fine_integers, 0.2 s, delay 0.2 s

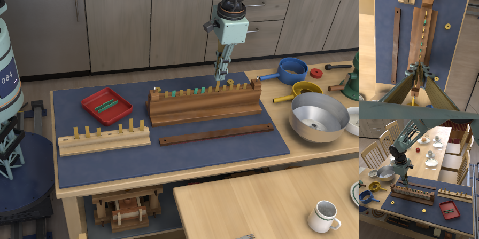R 902 145 178, 0 0 -100, -50 87 0, 1. Base. Camera 1019 -1042 1081, -14 70 -69, 96 27 8
90209,14512,17775,-8133,30338,30,146,0,0,0

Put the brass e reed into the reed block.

90215,14516,16753,-8131,30323,21,0,-3,3,1
